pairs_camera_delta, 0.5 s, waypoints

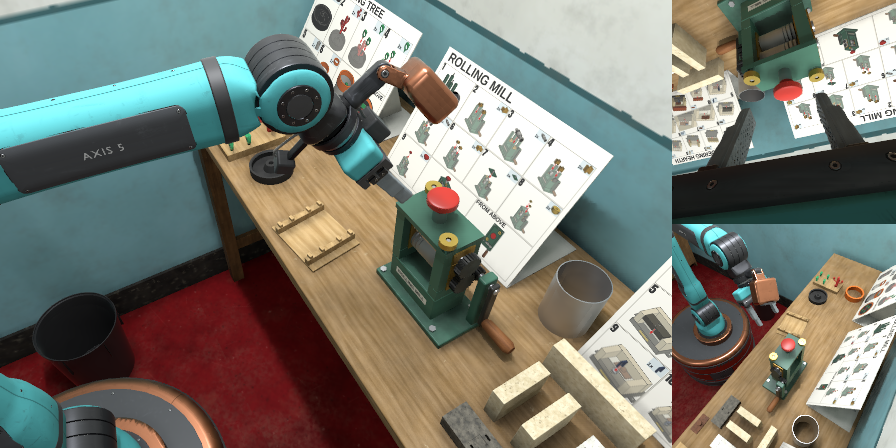R 76 -66 710, 58 38 72, -35 -69 64, 64. Camera 800, 0 -68 -73

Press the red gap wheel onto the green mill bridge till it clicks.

done
